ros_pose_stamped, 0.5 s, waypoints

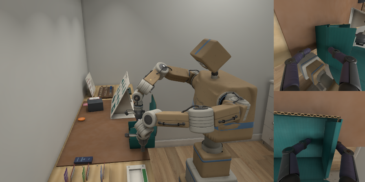R 458 -91 27, 0 -8 -100, 0 -100 8, 48, tips 0 -32 146, 0 33 147. L 462 153 77, -2 -70 -71, -2 -71 70, 49, tips 0 33 146, 0 -33 146. Base. Camera 560 1185 693, -7 -95 -30, -100 8 -3
right_pose: {position: {x: 0.4585, y: -0.0910, z: 0.0265}, orientation: {x: 0.999, y: 0.002, z: 0.002, w: 0.038}}
right_gripper: {position: 0.0485}
right_thumb: {thumb_x: 0.0000, thumb_y: -0.0322, thumb_z: 0.1457}
right_index: {index_x: 0.0000, index_y: 0.0328, index_z: 0.1467}
left_pose: {position: {x: 0.4624, y: 0.1529, z: 0.0771}, orientation: {x: 0.925, y: -0.011, z: -0.005, w: 0.379}}
left_gripper: {position: 0.0491}
left_thumb: {thumb_x: 0.0000, thumb_y: 0.0331, thumb_z: 0.1459}
left_index: {index_x: 0.0000, index_y: -0.0326, index_z: 0.1465}
base: {forward: 0.0000, left: 0.0000, turn_left: 0.000}

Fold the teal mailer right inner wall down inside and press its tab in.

right_pose: {position: {x: 0.4577, y: -0.0923, z: 0.0176}, orientation: {x: 0.999, y: 0.001, z: 0.002, w: 0.050}}
right_gripper: {position: 0.0583}
right_thumb: {thumb_x: 0.0000, thumb_y: -0.0416, thumb_z: 0.1481}
left_pose: {position: {x: 0.4615, y: 0.0962, z: 0.0770}, orientation: {x: 0.961, y: -0.010, z: -0.002, w: 0.275}}
left_gripper: {position: 0.0508}
left_thumb: {thumb_x: 0.0000, thumb_y: 0.0341, thumb_z: 0.1461}
left_index: {index_x: 0.0000, index_y: -0.0324, index_z: 0.1465}
base: {forward: 0.0001, left: 0.0000, turn_left: 0.000}
